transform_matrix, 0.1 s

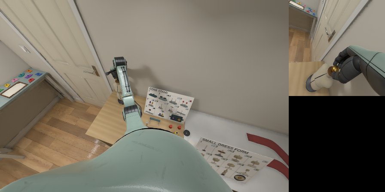R 685 385 354, -1 1 -100, 71 70 0, 21, tips 18 36 148, 31 77 150, 8 76 150, -13 49 73. Base. Head 12 54. Camera 101 14 983, 57 12 -81, 20 -98 0
matrix: -0.700 0.714 -0.010 0.685 0.714 0.700 0.006 0.385 0.011 -0.003 -1.000 0.354; gripper: 0.021; thumb: 0.018 0.036 0.148; index: 0.031 0.077 0.150; middle: 0.008 0.076 0.150; ring: -0.013 0.049 0.073
base: 0.000 0.000 0.000
head: 0.201 0.948

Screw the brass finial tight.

matrix: -0.424 0.905 -0.007 0.685 0.905 0.424 -0.001 0.386 0.002 -0.007 -1.000 0.354; gripper: 0.007; thumb: 0.020 0.046 0.146; index: 0.030 0.073 0.148; middle: 0.008 0.072 0.148; ring: -0.013 0.050 0.070
head: 0.202 0.948
